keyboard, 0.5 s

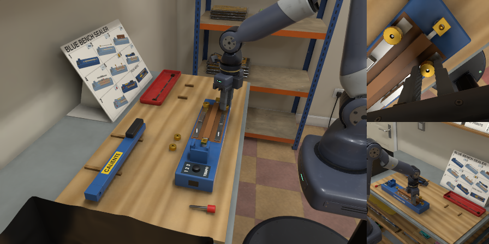R 154 461 829, 0 100 0, 64 0 77, 22. Base. Camera 1408, 1 54 84, 100 -2 0

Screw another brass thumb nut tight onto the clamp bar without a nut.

> s1 e37 x9
